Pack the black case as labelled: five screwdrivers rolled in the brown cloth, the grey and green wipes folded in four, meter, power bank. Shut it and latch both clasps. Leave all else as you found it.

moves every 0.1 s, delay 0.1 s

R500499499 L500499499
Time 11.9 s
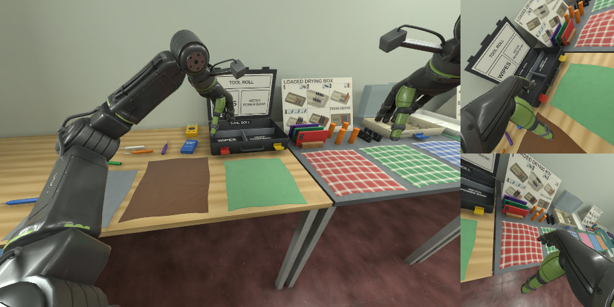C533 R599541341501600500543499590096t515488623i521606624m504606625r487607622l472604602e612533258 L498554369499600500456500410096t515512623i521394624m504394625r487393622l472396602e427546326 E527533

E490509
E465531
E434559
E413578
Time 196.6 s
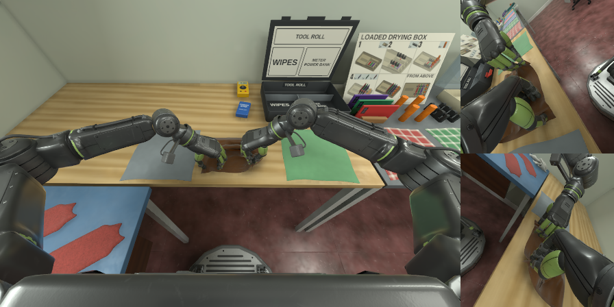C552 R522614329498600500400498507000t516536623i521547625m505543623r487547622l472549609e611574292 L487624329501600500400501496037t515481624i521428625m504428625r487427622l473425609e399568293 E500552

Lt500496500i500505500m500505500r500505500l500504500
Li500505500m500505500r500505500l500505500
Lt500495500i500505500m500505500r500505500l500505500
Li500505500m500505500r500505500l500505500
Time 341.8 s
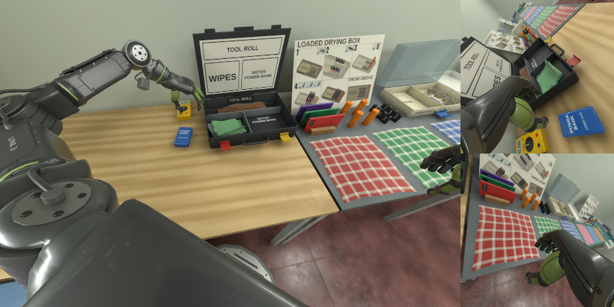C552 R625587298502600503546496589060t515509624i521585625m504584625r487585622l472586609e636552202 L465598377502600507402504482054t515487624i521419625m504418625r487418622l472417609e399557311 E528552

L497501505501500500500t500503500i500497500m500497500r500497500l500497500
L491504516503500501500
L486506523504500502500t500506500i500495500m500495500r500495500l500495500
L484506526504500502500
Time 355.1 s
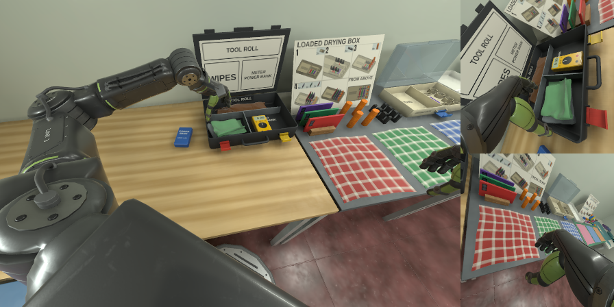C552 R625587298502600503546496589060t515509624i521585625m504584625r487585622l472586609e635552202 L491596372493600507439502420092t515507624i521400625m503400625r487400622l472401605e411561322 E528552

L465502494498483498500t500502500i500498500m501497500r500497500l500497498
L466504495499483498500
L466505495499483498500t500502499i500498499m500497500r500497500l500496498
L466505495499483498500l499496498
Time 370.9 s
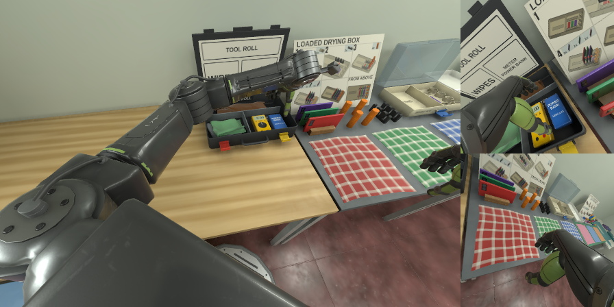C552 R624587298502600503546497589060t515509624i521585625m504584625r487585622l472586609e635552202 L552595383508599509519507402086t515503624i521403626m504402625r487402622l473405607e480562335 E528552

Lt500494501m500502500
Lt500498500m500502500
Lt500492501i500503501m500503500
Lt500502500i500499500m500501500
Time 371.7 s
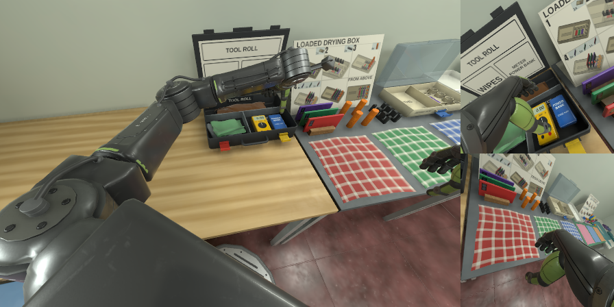C552 R624587298501600503546497589060t515509624i521585625m504584625r487585622l472586609e635552202 L546591381515598513519510402079t515500625i521405626m504407625r488406622l473405607e471563337 E528552

L450488504504500487500i500503499r500503500e440506500
L451488503504500487500t500499499i500503499m500504500r500504500l500504501e441503495
L452489502504500488500t500501500i500499500m500501500r500504500
L453488502504500488500t500492500i500505501m500503500r500505500l500504501
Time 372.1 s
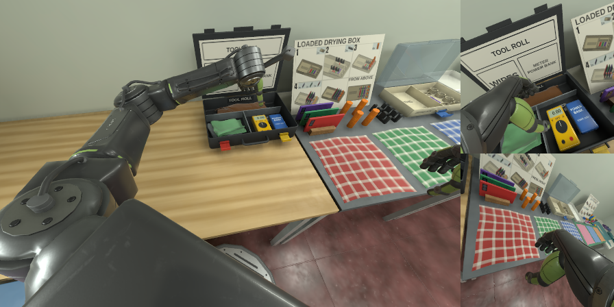C552 R625587298502600503546496589060t515509624i521585625m504584625r487585622l472586609e635552202 L526586383533592519522512403068t515494624i521410625m504412625r488411622l473410609e446566336 E528552

L453489503504500487500t500497500i500505500m500504500
L452489504504500487500t500497500i500504500m500505500r500505500l499505500
L452489503504499488500t500498500i500504500m500505500
L453489503504499488500t500497500i500505500m500505500r500505500l500504500
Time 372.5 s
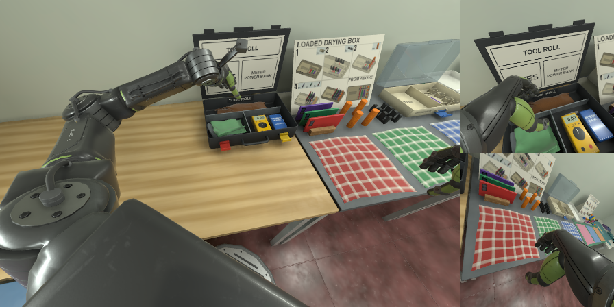C552 R625587298502600503546496589060t515509624i521585625m504584625r487585622l472586609e635552202 L506581385550583525525514404060t515491625i521415625m504416625r488416622l473415609e420566327 E528552

L453489503504500487500l500502500
L453489503504500487500t500496500i500505500m500505500r500505500l500504500
L453489503504500487500t500496500i500504500
L453488503505500488500t500496500i500505500m500505500r500505500l500505500
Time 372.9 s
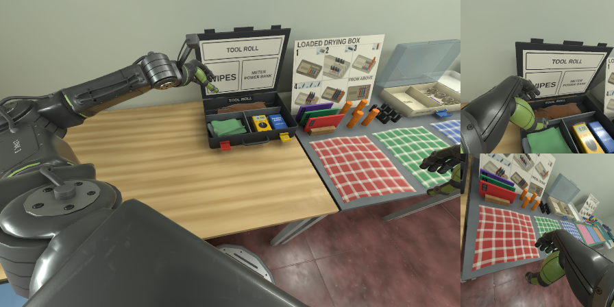C552 R625587298502600503546496589060t515509624i521585625m504584625r487585622l472586609e636552202 L486576386565570530528515405051t515487625i521421625m504421625r488421622l473419609e399560311 E528552

L453488503505499488500t500496500i500504500
L464491502503500490500t500499500i500501500m499500500
L484495500501500495500t500492499i500504499m500502499
Lt500498500i500501500m500501500
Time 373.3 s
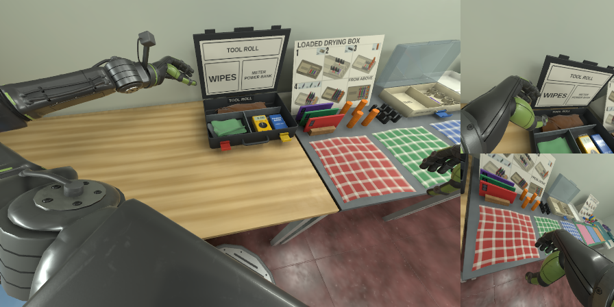C552 R625587298502600503546496589060t515509624i521585625m504584625r487585622l472586609e636552202 L469572388575557534530516406044t515483625i521425625m504424625r488425622l473423609e388547295 E528552

Lt500493499i500504500m500503500
Lt500501500i500499500m500500501
L500499499i500499500
L498498500501500499500t500502500i500499500m500501500r500501500l500501500
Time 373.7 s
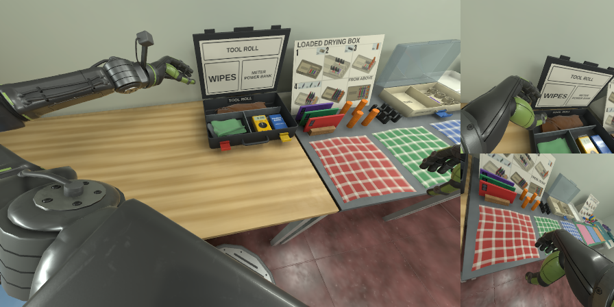C552 R625587298502600503546496589060t515509624i521585625m504584625r487585622l472586609e636552202 L470572387575557534531516406037t515478624i521427625m504426626r488425622l473423609e388546294 E528552

L494496503504501495500m500501499
L489493506507501491500
L487492506508502489500
L487492506508503490500m500499500
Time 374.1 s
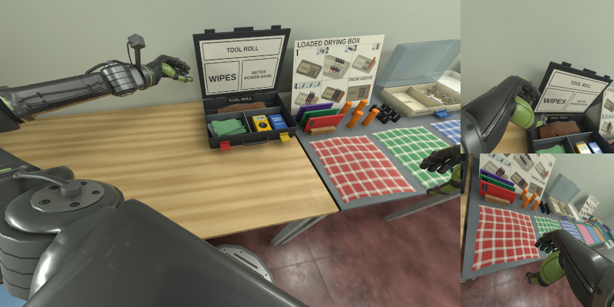C552 R625587298502600503546496589060t515509624i521585625m504584625r487585622l472586609e636552202 L466570390580548537531520407038t515480624i521426625m504427625r488426622l473424609e387545292 E528552

L490493505507503492500
L493494504505502494500
L494495504504502495500
L494496503504502495500
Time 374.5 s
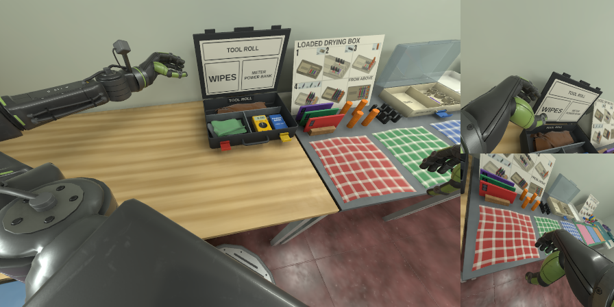C552 R625587298502600503546496589060t515509624i521585625m504584625r487585622l472586609e636552202 L462567392586535537530525408038t515480624i521426625m504426625r488426622l473424609e386549290 E528552

L495496503503502496500
L495496503503502497500
L495496503503502497500
L495496503503502496500
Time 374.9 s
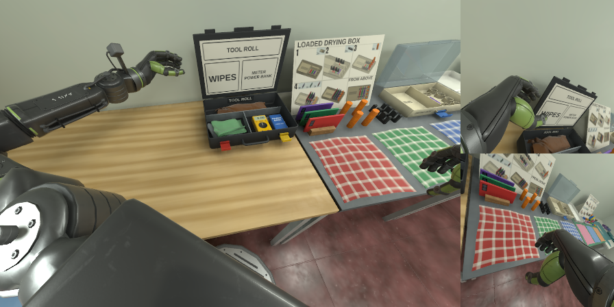C552 R625587298502600503546496589060t515509624i521585625m504584625r487585622l472586609e636552202 L460566394589528536528528408038t515480624i521426625m504426625r488426622l473424609e386556290 E528552

L496496504503503496500
L496496505504504496500
L496496505504504496500e505513506
L498496504503504497500e502499505
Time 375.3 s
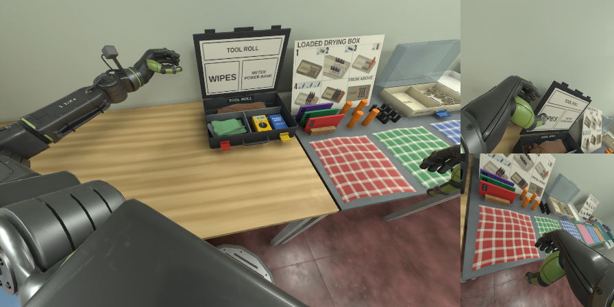C552 R625587298502600503546496589060t515509624i521585625m504584625r487585622l472586609e636552202 L458564396592521532525530408038t515480624i521426625m504426625r488426622l473424609e387566290 E528552

L498495504503504498500e501489507
L498495504503504497500e501487507
L497496506503504497500e502483509
L497496508503505497500e504477513
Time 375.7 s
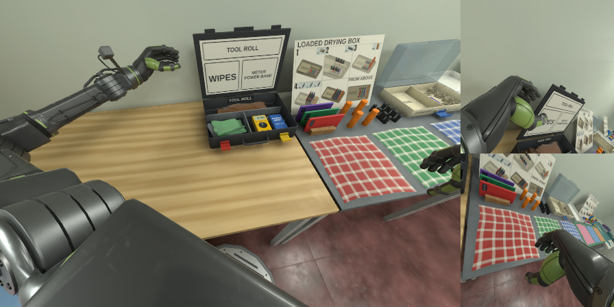C552 R625587298502600503546496589060t515509624i521585625m504584625r487585622l472586609e636552202 L457563398595515527521533408038t515480624i521426625m504426625r488426622l473424609e388563293 E528552

L498495509503506497500
L499495510503507497500
L499495511503508498500
L501496510502508498500
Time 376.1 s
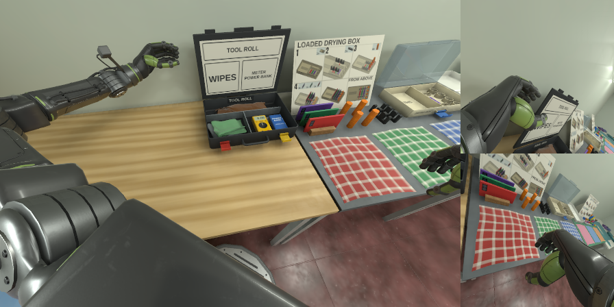C552 R625587298502600503546496589060t515509624i521585625m504584625r487585622l472586609e636552202 L456561402598510518513537408038t515480624i521426625m504426625r488426622l473424609e391553300 E528552

L502496510501508499500
L502497510500508499500
L504497510500509500500e521493522
L504497510499509501500e521499522
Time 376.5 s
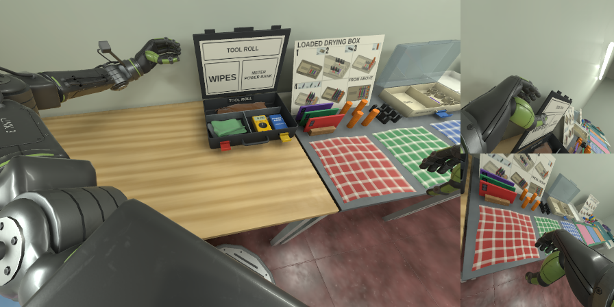C552 R625587298502600503546496589060t515509624i521585625m504584625r487585622l472586609e636552202 L457560406600508505502538407038t515480624i521426625m504426625r488426622l473424609e399545311 E528552

L504497508499507501500
L502497503499504500500
hold
hold
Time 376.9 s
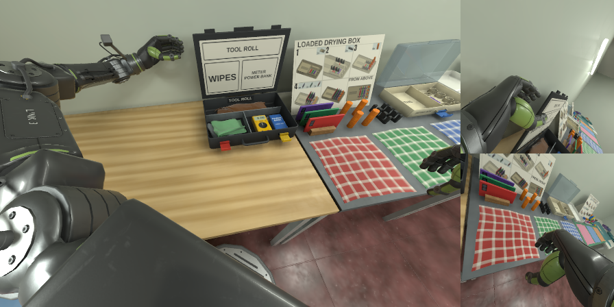C552 R625587298502600503546497589060t515509624i521585625m504584625r487585622l472586609e635552202 L458560409599509496493536407038t515480624i521426625m504426625r488426622l473424609e406544318 E528552

hold
hold
hold
L502499498
L502499498
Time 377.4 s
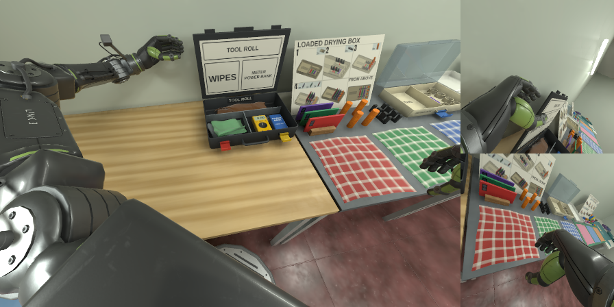C552 R625587298502600503546496589060t515509624i521585625m504584625r487585622l472586609e636552202 L458560409600509496493536407038t515480624i521426625m504426625r488426622l473424609e407544318 E528552

hold
hold
L511497505t500498500i500501500r500501500l500501500e506503506
L522497510501500500500t501492499i500504499m500501500r500502500l500502500e512505511
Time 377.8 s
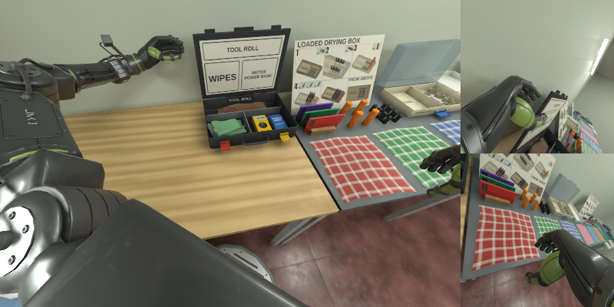C552 R625587298502600503546496589060t515509624i521585625m504584625r487585622l472586609e636552202 L459560409600509496493536407038t515480624i521426625m504426625r488426622l473424609e406544318 E528552

L525497511t500497500i500502500e513504510
L522496508t501490498i500505499m500503499r500503500l500503500e509506508
L520496505t500501500i500499500m500500501e507505506
L517498503t500494499i500503500m500502500r500504500l500504500e506504505
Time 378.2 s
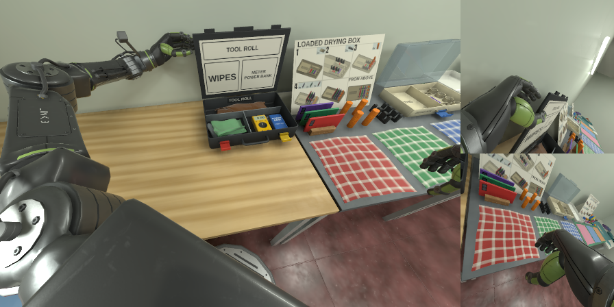C552 R625587298502600503546497589060t515509624i521585625m504584625r487585622l472586609e635552202 L469559414599509496493537407028t516472623i521431625m504428624r488429622l473427609e411546322 E528552

L515498502t499501502i500502501m500503501r500504500l500504500
L512499501t499500501m500505500r500506500l500505500
L508499500t499500501i500504500m500504500l500504500
L505499500t500498500i500504500m500505500
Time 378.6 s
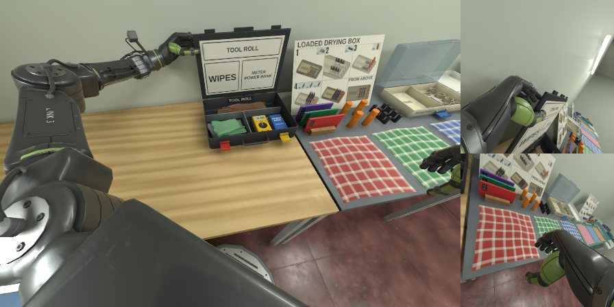C552 R625587298502600503546496589060t515509624i521585625m504584625r487585622l472586609e635552202 L475559415599509496493537407025t515472624i521432625m504432625r488434622l473432609e413548324 E528552

Lt500495499m500501500
L501498499t501487496i500506498m500503499
Lt500497500i500502500m500501500
Lt501492498i500504499m500503499r500504500l500505500
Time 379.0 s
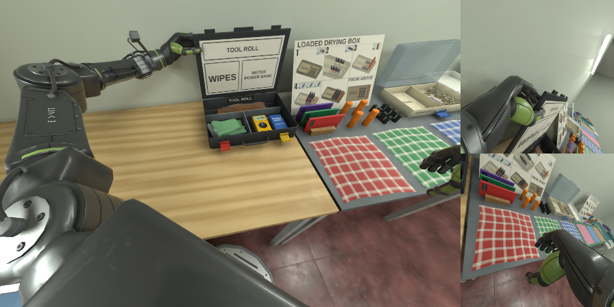C552 R625587298502600503546496589060t515509624i521585625m504584625r487585622l472586609e636552202 L476559415599509496493537407015t515467623i521438624m504435625r488436622l473433609e414548324 E528552

Lt501487496i500506498m500504499
L500498497t500504501i500498501m500500501r500499500l500499500
L501498494501500500500t500506501m500499501
L501498491502501501500t499507502i500495502
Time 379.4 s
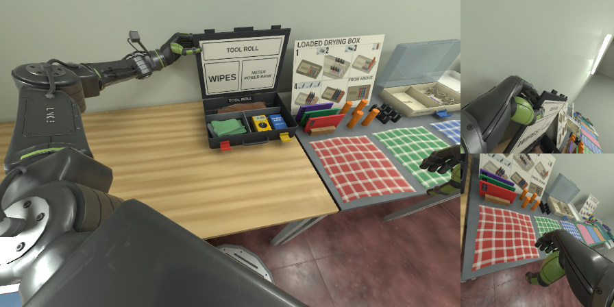C552 R625587298502600503546497589060t515509624i521585625m504584625r487585622l472586609e635552202 L476559415600509496493537407013t515466623i521439625m504437625r488438622l473436609e414548324 E528552

L502499488502501501500t500503501
L502499486502501501500i500498500
L503499485503501501500t500499500
L503500484503502501500i500500499
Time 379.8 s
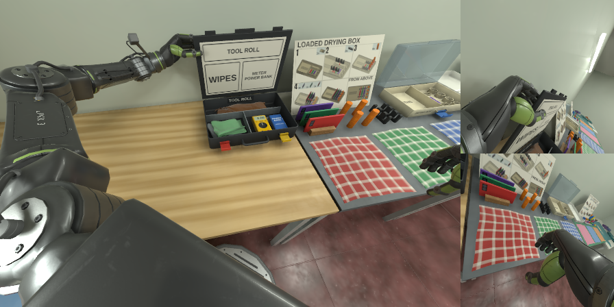C552 R625587298502600503546496589060t515509624i521585625m504584625r487585622l472586609e636552202 L477559410599511495491540409021t515471625i521434626m504436625r488436622l473433609e410547321 E528552

L503501483503502501500
L503501482503502502500i500502500
L503502482504501502500i500502500
L503503482504502501500
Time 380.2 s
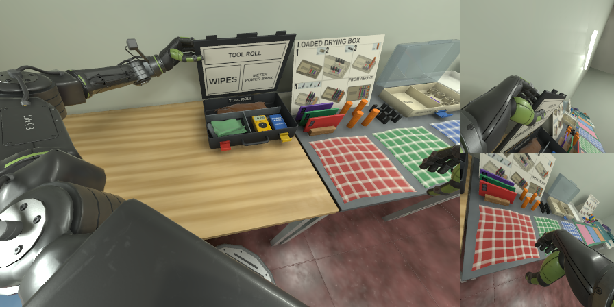C552 R625587298502600503546497589060t515509624i521585625m504584625r487585622l472586609e636552202 L478560403599513493488544411020t515471625i521435626m504436625r488436622l473433609e406548318 E528552

L503504482504502502500
L504504482505502502500
L504504482506502502500
L503506482505502502500
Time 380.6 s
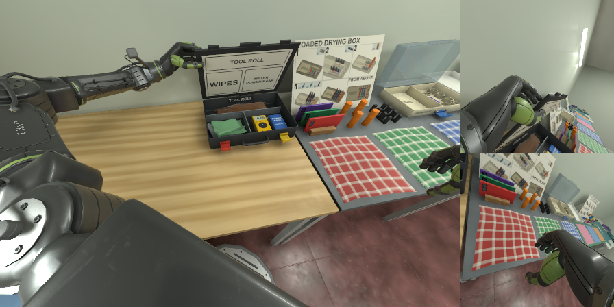C552 R625587298502600503546496589060t515509624i521585625m504584625r487585622l472586609e636552202 L480563395598516492485550415020t515471625i521436625m504436625r488436622l473433609e402549314 E528552

L503506483505502502500
L501503489
hold
hold
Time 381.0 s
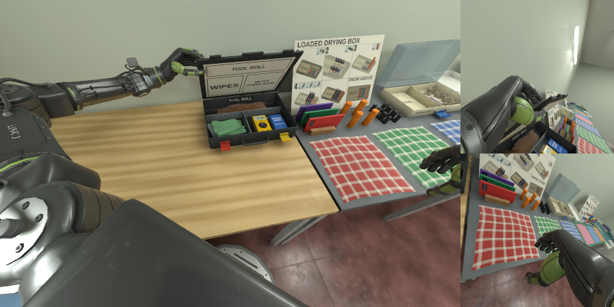C552 R625587298502600503546496589060t515509624i521585625m504584625r487585622l472586609e636552202 L481565390598519491482554418020t515471625i521436625m504436625r488436622l473433609e399551311 E528552

Lt500499499
R498500500501499500500 L500499498
R486502506504496499500 L502502492503501502500
R474505513508493498500 L502506487506502503500
R471506515509492498500 L502508484507502503500
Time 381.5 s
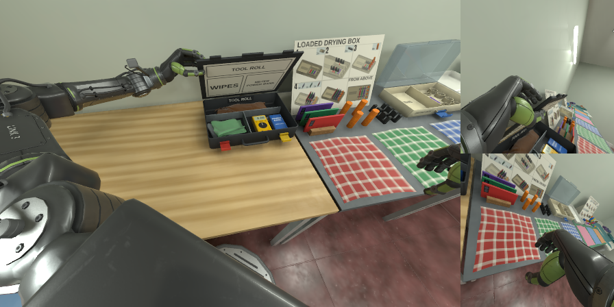C552 R622587299502600506544494590060t515509624i521585625m504584625r487585622l472586609e635553202 L481566389597520491481555419019t515470624i521436625m504436625r488436622l473433609e399551311 E528552

R473506514509492498500 L503509484507502503500t500499500
R474506513509492498500 L503509484507503504500
R473507514509492498500 L503510485507503504500
R472506514509491498500 L503510486507502503500
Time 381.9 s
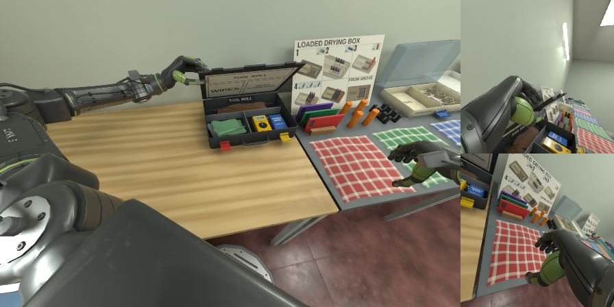C552 R610590306504598519532480593060t515509624i521585625m504584625r487585622l472586609e636556206 L482570382596526490475562426020t515471624i521436625m504436625r488436622l473433609e397552309 E528552

R472506514509491498500 L503511486507502504500
R474506514509492498500 L503511486507503504500
R475506513508493498500e499508514 L503511487508503504500
R476506512508493498500 L502512488508502504500t500498500
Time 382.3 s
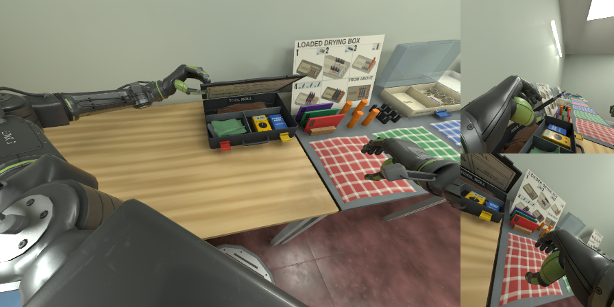C552 R598593314503594533519467592060t515509624i521585625m504584625r487585622l472586609e635561211 L484576376594533489469568434020t515471624i521436625m504436625r488436622l473433609e396553307 E528552

R476506513508492498500 L502513487508502505500
R477507512508492498500 L502513488508502505500
R478507512508493498500 L502513489509502504500
R479507512508493498500 L503513489509502505500
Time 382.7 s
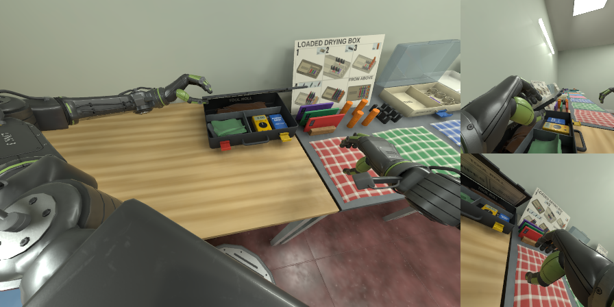C552 R587596320502590544507456589060t515509624i521585625m504584625r487585622l472586609e634565217 L484582371591540491462573444019t515470624i521436625m504436625r488436622l473433609e395553306 E528552

R480507513508493499500 L503514490509502505500
R481508512508494500500 L502514491509501505500
R482509512508495500500 L502514491509501505500
R483510512508496500500e492519510 L502514492509501505500t499499500
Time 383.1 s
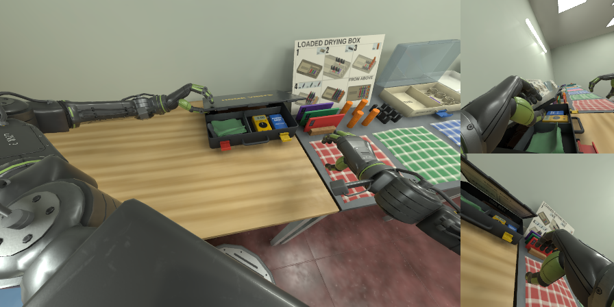C552 R578599326498584555498445584060t515509624i521585625m504584625r487585622l472586609e632573223 L485589367588548495455577455019t515470624i521436625m504436625r488436622l473433609e395554306 E528552

R484510512509496501500e491519509 L502514492509501505500
R485510512508495501500e490521506 L502513493508501504500
R486510511508495501500e489522505 L502512494508501503500
R487509511508496501500 L501511495507501503500
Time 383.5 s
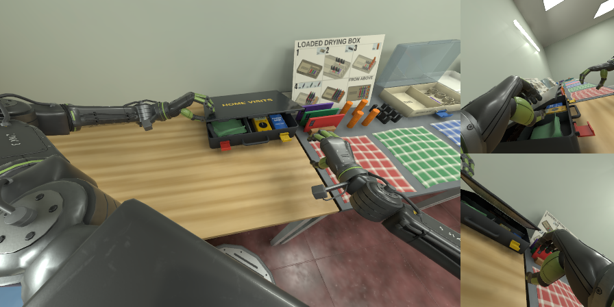C552 R570604332493577564493436576060t515509624i521585625m504584625r487585622l472586609e628582226 L486596365584554500449579466020t515471625i521436625m504436625r488436622l473433609e396554306 E528552

R487510510507496501500 L501510496506500502500
R489508509507497501500 L501509496506500501500
R491507508506497500500 L501509496506500501500
R492506507505497500500 L501507497506500501500t500498499
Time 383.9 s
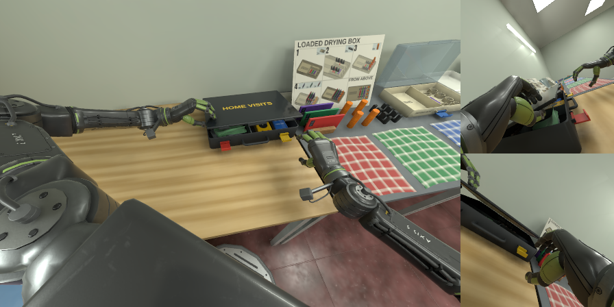C552 R564608338488569572489427568060t515509624i521585625m504584625r487585622l472586609e623592228 L486602363582556506447581475020t515471625i521436625m504436625r488436622l473433609e396555307 E528552

R493505506504498501500 L501506498505500501500
R496503502503499501500 L501503498
Lt500498500
hold
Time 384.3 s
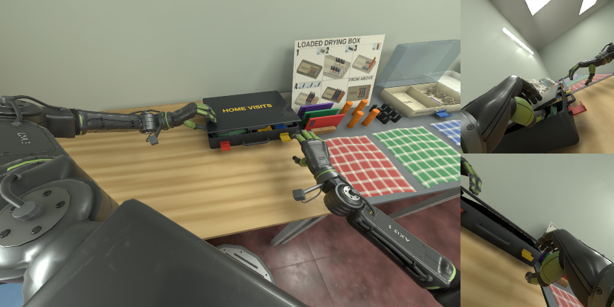C552 R561610341485564575488424563060t515509624i521585625m504584625r487585622l472586609e619598229 L486605363582557509446582480019t515471624i521436625m504436625r488436622l473433609e397556308 E528552

hold
R501499499
Lt500497499
R502499499
hold
R502499499
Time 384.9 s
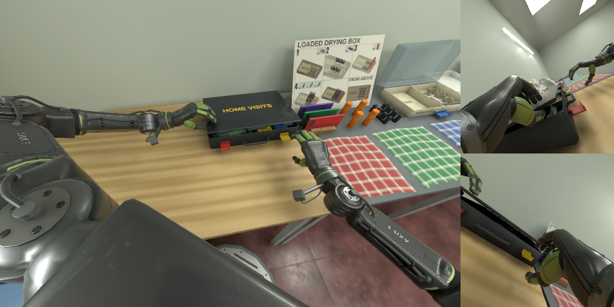C552 R561610341485564575488423563060t515509624i521585625m504584625r487585622l472586609e618598228 L486605363582557509446582480019t515470624i521436625m504436625r488436622l473433609e397556308 E528552

hold
hold
hold
L497499498
L494500498
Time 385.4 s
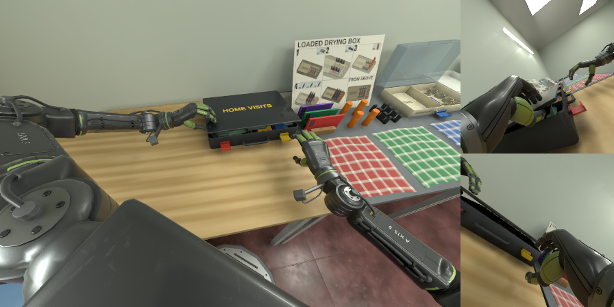C552 R562610341485564575488423563060t515509624i521585625m504584625r487585622l472586609e619598228 L486605363582557509446582480019t515470624i521436625m504436625r488436622l473433609e397556308 E528552

L492500498
L493500497
L494501497t500498500
L495501498
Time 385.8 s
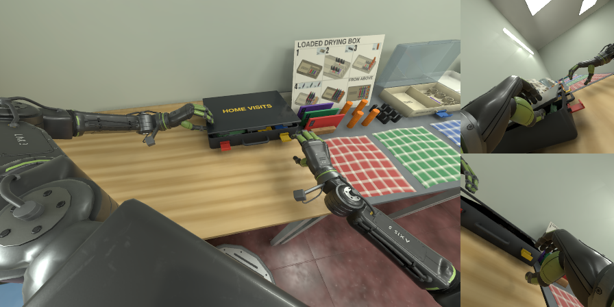C552 R562610341485564575488423563060t515509624i521585625m504584625r487585622l472586609e619598228 L483605362582557509446582480019t515470624i521436625m504436625r488436622l473433609e396556307 E528552

L496501499
L496502498
L495502498
L495501498t500501500
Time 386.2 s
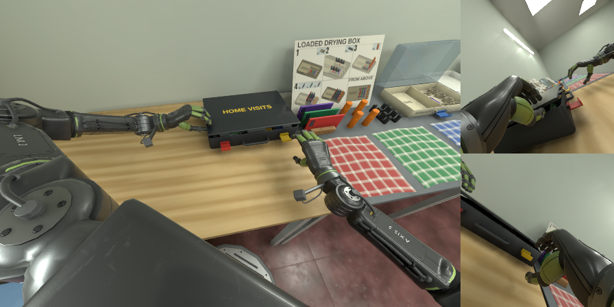C552 R562610341485564575488423563060t515509624i521585625m504584625r487585622l472586609e619598228 L481607362582557509446582480017t515468624i521436625m504436625r488436622l473433609e396556306 E528552

L494500497t500502500
L493499497
L495499498
hold
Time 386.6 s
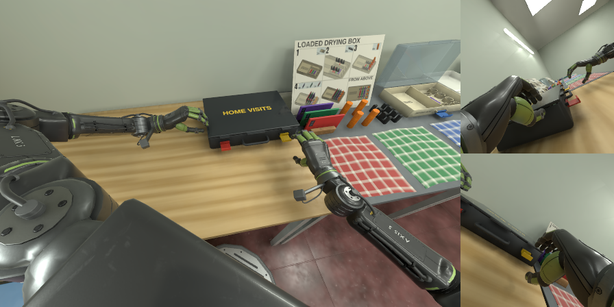C552 R562610341485564575488423563060t515509624i521585625m504584625r487585622l472586609e619598228 L478607361582557509446582480018t515469624i521436625m504436625r488436622l473433609e395556305 E528552

hold
hold
R500500508502500500500t500498500i500502500m500502500r500502500l501502500 L504483503501496506500t500498500i500502500m500501500r500504500l500504500
R500500516504500501500m500503500r500503500l500503500 L510470508502493510500t501491498i500505499m500502499r500505500l500505500
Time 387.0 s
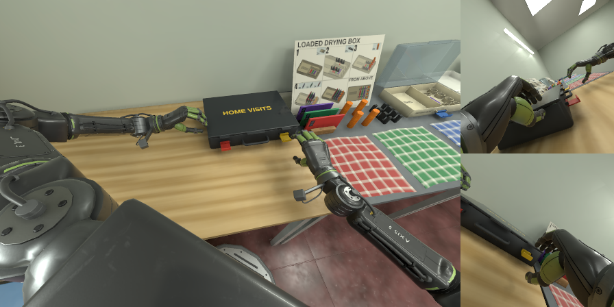C552 R562610341485564576488423563060t515509624i521585625m504584625r487585622l472587609e619598228 L478607361581558510445581479019t515470624i521436625m504436625r488436622l473433609e395556305 E528552

R499500513t500498500 L522475512502493509500t500497500i500502500m500501500
R500500507502500500500t500498500i500501500 L534488515501495506500t501491497i500505498m500503499l500503500
R501500506502500500500 L541495516500497504500t500502500i500499500m500499500
R500501506i500501500m500501500r500501500l500501500 L542497516500498503500t500495498i500503499m500502499r500502500l500502500
